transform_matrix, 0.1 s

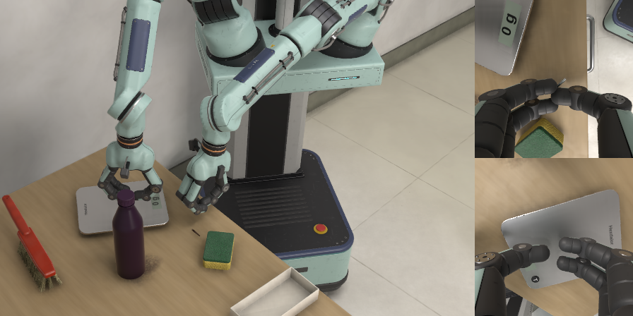R 544 -521 63, -1 -4 -100, -32 -95 4, 10, tips 0 -17 159, 15 16 160, -15 15 160. L 577 -353 37, 5 -17 -98, -47 87 -17, 0, tips 0 8 157, 15 -5 159, -15 -5 159. Camera 1993 -596 1390, -75 18 -64, 20 98 4
right matrix: 0.947 -0.320 -0.012 0.544 -0.320 -0.947 -0.037 -0.521 0.001 0.038 -0.999 0.063; gripper: 0.010; thumb: 0.000 -0.017 0.159; index: 0.015 0.016 0.160; middle: -0.015 0.015 0.160
left matrix: -0.882 -0.469 0.047 0.577 -0.469 0.867 -0.168 -0.353 0.038 -0.170 -0.985 0.037; gripper: 0.000; thumb: 0.000 0.008 0.157; index: 0.015 -0.005 0.159; middle: -0.015 -0.005 0.159

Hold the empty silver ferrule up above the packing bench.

right matrix: 0.947 -0.320 -0.011 0.544 -0.320 -0.947 -0.037 -0.521 0.001 0.039 -0.999 0.063; gripper: 0.011
left matrix: -0.867 -0.497 0.028 0.585 -0.477 0.813 -0.333 -0.349 0.143 -0.302 -0.943 0.060; thumb: 0.000 0.004 0.155; index: 0.015 -0.002 0.158; middle: -0.015 -0.002 0.157
